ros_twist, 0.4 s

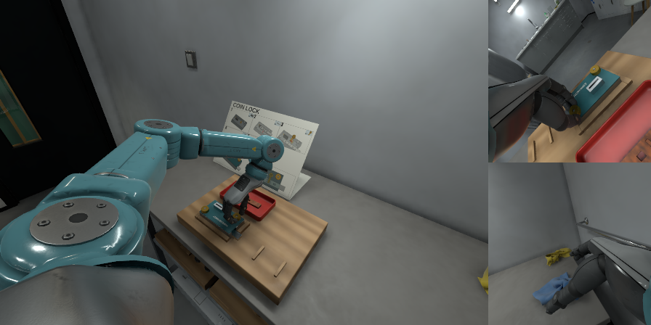R 425 -269 226, 36 77 -53, 92 -38 6, 96, tips 15 -12 123, 21 106 124, 4 106 125. L 363 444 87, -1 -1 -100, 99 13 -1, 18, tips 15 -31 124, 24 -64 125, 6 -63 125. Base. Head 55 34. Camera 124 73 570, 48 68 -55, 82 -58 0

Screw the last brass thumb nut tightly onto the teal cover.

right_twist: {linear: {x: 0.000, y: 0.000, z: 0.000}, angular: {x: 0.00, y: 0.00, z: 0.00}}
right_gripper: {position: 0.096}
right_thumb: {thumb_x: 0.000, thumb_y: 0.000, thumb_z: 0.000}
right_index: {index_x: 0.000, index_y: 0.000, index_z: 0.000}
right_middle: {middle_x: 0.000, middle_y: 0.000, middle_z: 0.000}
left_twist: {linear: {x: 0.000, y: -0.001, z: -0.001}, angular: {x: 0.00, y: 0.00, z: -2.08}}
left_gripper: {position: 0.002}
left_thumb: {thumb_x: 0.003, thumb_y: -0.017, thumb_z: -0.006}
left_index: {index_x: -0.001, index_y: 0.007, index_z: -0.001}
left_middle: {middle_x: 0.000, middle_y: 0.008, middle_z: -0.003}
cmd_vel: {linear: {x: 0.000, y: 0.000}, angular: {z: 0.000}}
head: {pan: 0.00, tilt: 0.00}
